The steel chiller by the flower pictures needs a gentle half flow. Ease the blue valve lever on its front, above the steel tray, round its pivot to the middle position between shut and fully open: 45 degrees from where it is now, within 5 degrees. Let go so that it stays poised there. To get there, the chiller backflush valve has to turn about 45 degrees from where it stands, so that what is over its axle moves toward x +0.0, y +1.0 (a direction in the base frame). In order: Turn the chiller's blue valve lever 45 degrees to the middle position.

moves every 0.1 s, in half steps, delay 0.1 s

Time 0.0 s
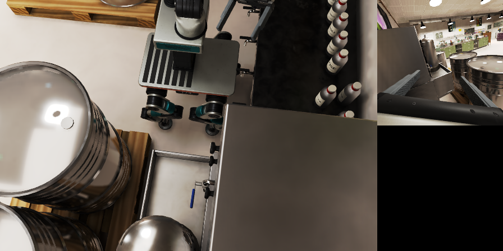C571 R530756417452519414421533551128e505737543

hold
R495504487503500497500
R486510468505500493496
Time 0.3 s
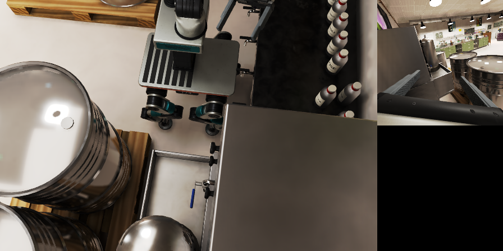C571 R530756417452519414421533551128e505737543

R475516439509502489500
R463522416514502484493
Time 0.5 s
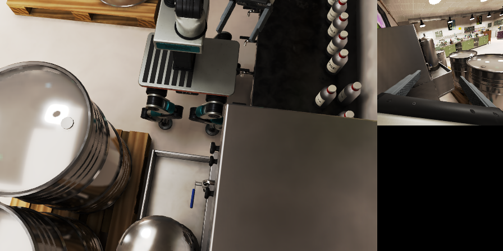C571 R529757414452521415422534552124e505736541

R455526397517502481500e500462426
R448526385518502479491
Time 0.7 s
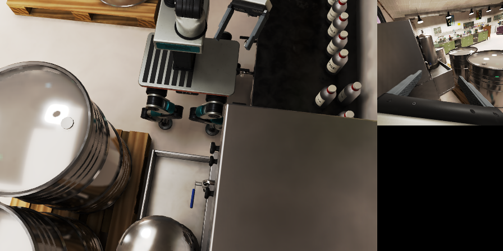C571 R526759407453527416424536554117e505734536

R447526383515502480500
R444524379515502480490
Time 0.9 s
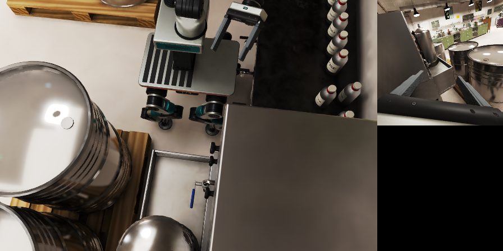C571 R521761397454534418427537557108e504730529

R444524379512498481500
R445522377512494481489
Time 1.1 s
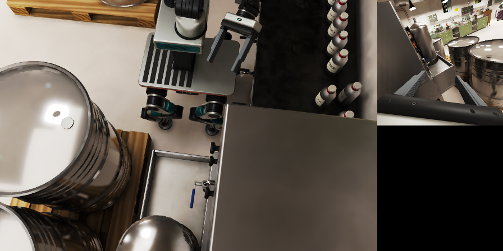C571 R516763387455541420429539559098e503727521

R445522377512488483500
R446522378511482485489
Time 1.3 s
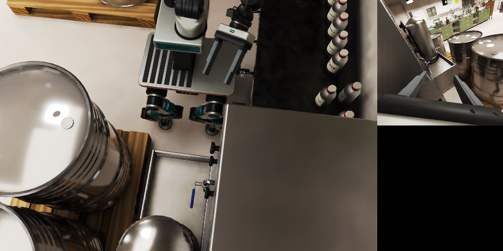C571 R511765376459546421431540560087e501724512

R446520378510478487500
R448520379510474487490
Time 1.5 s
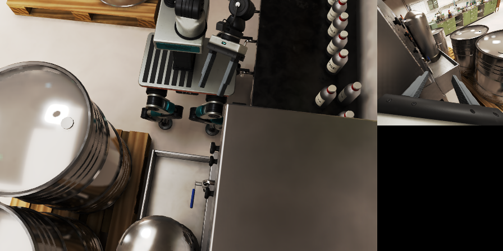C571 R507767366465551421429541558076e498723505

R451518378509470489500
R452520376509468489491
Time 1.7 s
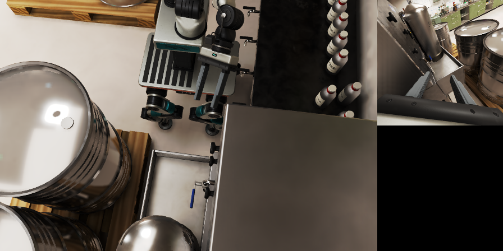C571 R502769356473555421427542554066e495722497

R453520377508466491500
R454520375508464491494
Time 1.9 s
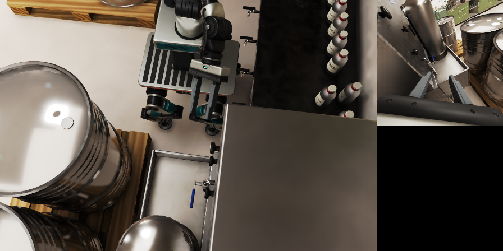C571 R498771345482558421424543549057e493722490

R458522377508460492500e439524386
R459524375506460492500e419536377
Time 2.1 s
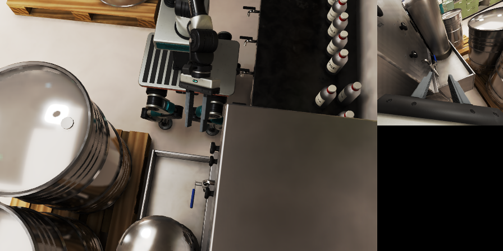C571 R494773335491561421420543542051e490723481

R462528377506460492500
R467530376504460491500
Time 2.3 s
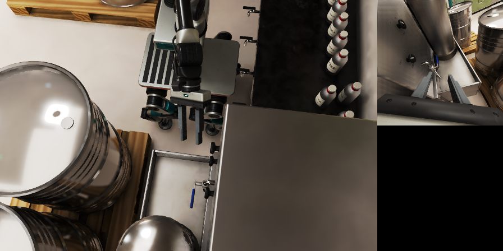C571 R490775324502563423417544534051e483726470

R475534382503464493500
R480538391501470492500
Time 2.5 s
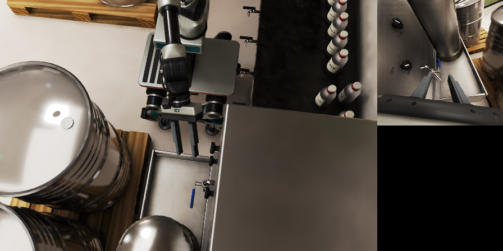C571 R488778314512565425414545525051e475731458

R490538408501478494500
R500536426
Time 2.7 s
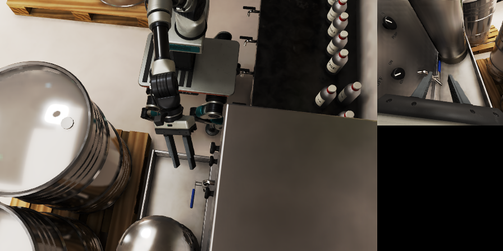C571 R486781305520565427413547518051e468738447

R504530447499494497500
R506522467
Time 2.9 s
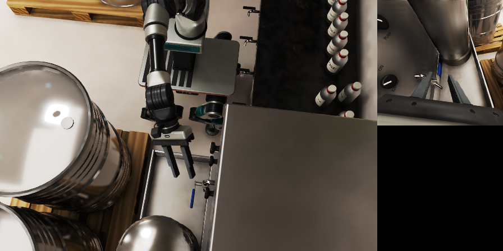C571 R485785299523565428413548515051e466745439

R502512481
R501504492
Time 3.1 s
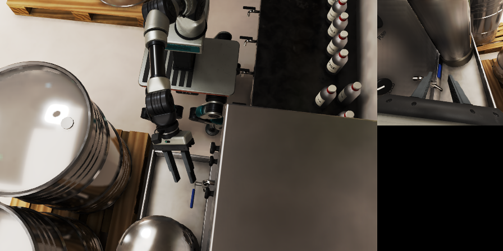C571 R486787296524565428413548515051e466748436

hold
hold
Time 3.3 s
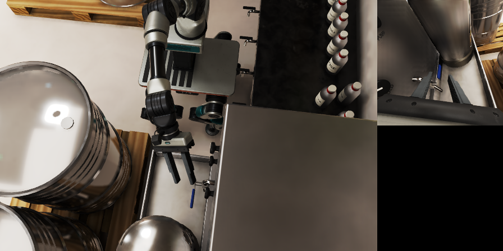C571 R486787295524565427413548514051e466749435

hold
R506514487500500500495
R513530471500500500488
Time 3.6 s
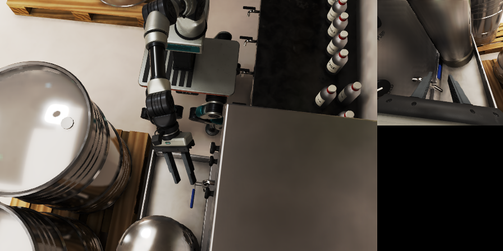C571 R486787295524564427414548514051e466749435

R522550451
R525558437500498500500
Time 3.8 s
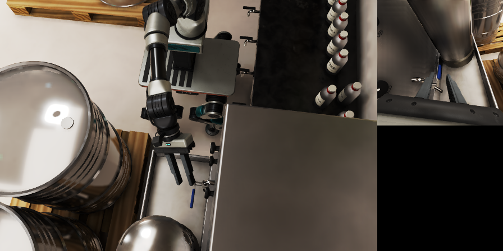C571 R487789294524565427413548514039e466751433

R525558437
R522552444
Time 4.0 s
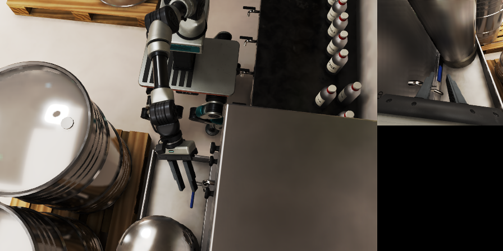C571 R489793289524565428413548514039e468755428

R517540457498500499500
R512528468
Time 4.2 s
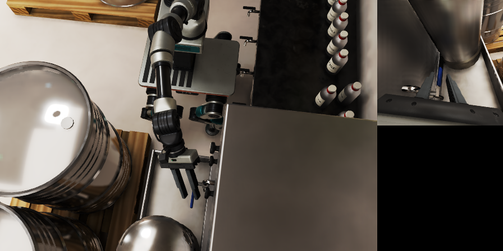C571 R491798283525565428413548514039e470762422

R506520476
R505512485
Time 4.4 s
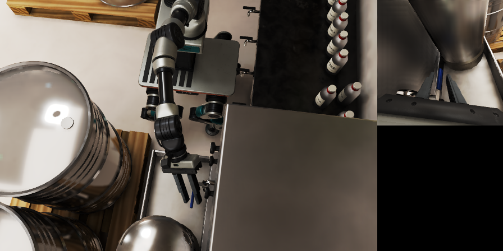C571 R492801280525565428414548514039e472766419

hold
hold
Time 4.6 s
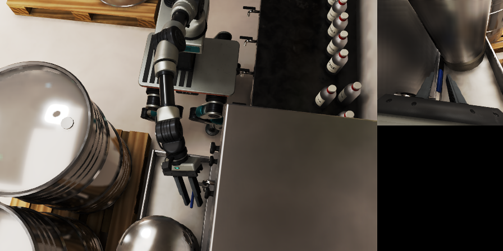C571 R492802279525564428414548514039e472768418

hold
R502500501500500500461
hold
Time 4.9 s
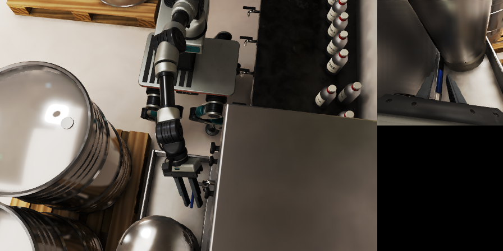C571 R492803278525564427414548514039e473768417

hold
hold
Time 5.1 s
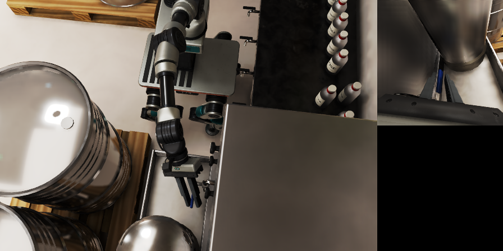C571 R493803279525564427414548514018e473768418

hold
hold
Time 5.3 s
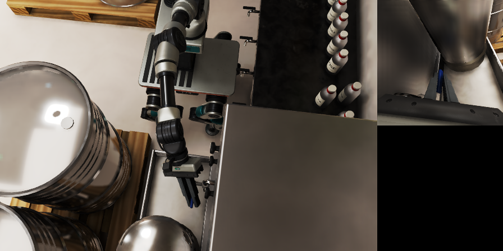C571 R493803279525564427413548513016e473768418

R498496499496502500500
R498492499489502500500
R497486497478502501500
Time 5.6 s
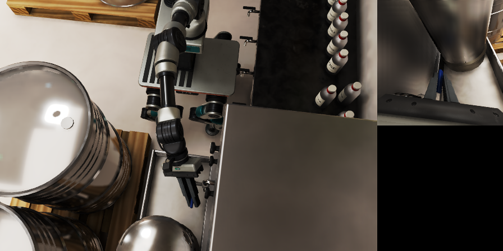C571 R493803279524564427413548513016e473768418

R497480497471500502500
R496476498464500502500e457454544
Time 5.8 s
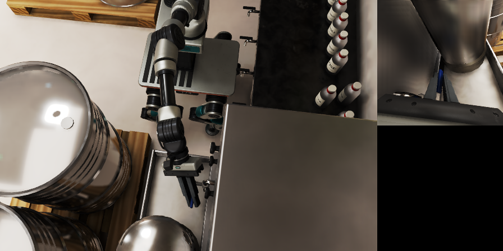C571 R493802278524561424413547511016e471765420

R498474499460500502500e453462543
R497472501457500503500e457470538
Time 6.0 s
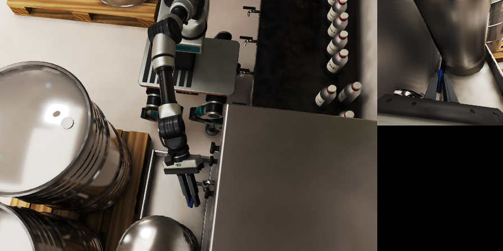C571 R493800278522553419412547506016e468760424

R498472504457500503500e467476531
R498472505456500505500e482478525
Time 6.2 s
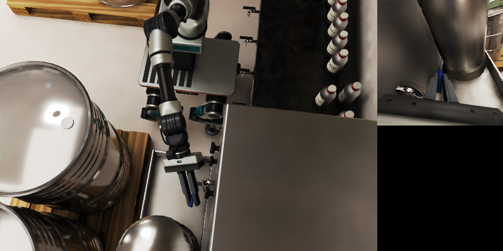C571 R493798278521544413411545501016e465757427

R499472506456500505500e500478520
R500474509455498504500e516480514
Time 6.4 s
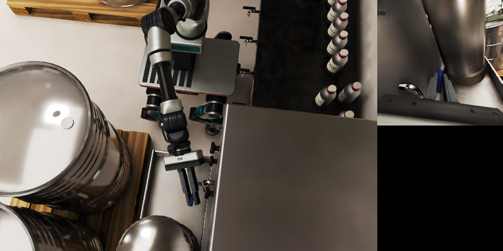C571 R493795278521533408410543495016e464755429

R500474511457498503500e528484506
R500478511462498503500e530490500
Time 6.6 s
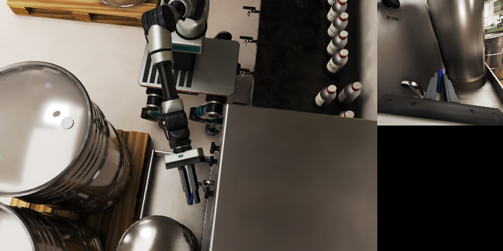C571 R493793279520521404409540490016e465753431

R500482511466498503500
R500486511473498501500
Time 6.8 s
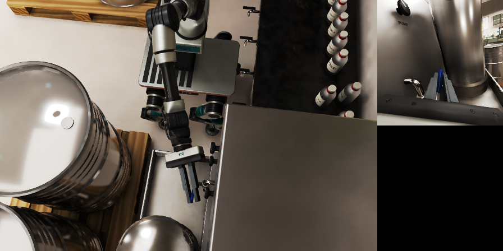C571 R493791280520510402408537485016e469752431

R499490508480498500500
R499494506489498500500
